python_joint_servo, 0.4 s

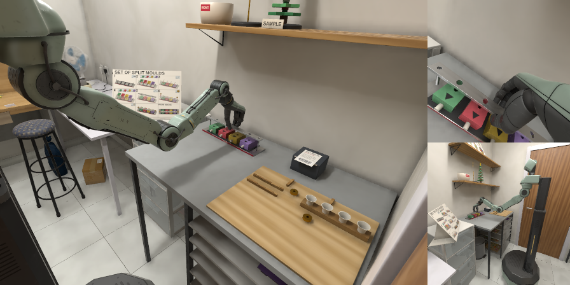R joints -3 45 72 -3 -78 5, 848 47 86, 3 0 -100, 100 -4 3, 22, tips 20 36 148, 30 77 150, 9 77 150, -14 51 67. Torso joints 594. Base. Camera -36 -655 594, 64 60 -48, 70 -71 3
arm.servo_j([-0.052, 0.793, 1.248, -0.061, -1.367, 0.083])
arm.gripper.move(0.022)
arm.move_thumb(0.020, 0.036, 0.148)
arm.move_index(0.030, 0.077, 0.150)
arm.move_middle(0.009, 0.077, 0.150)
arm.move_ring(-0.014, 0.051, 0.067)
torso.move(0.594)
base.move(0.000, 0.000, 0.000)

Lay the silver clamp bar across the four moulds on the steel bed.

arm.servo_j([-0.051, 0.783, 1.250, -0.059, -1.350, 0.084])
arm.gripper.move(0.007)
arm.move_thumb(0.023, 0.062, 0.139)
arm.move_index(0.029, 0.065, 0.146)
arm.move_middle(0.007, 0.065, 0.145)
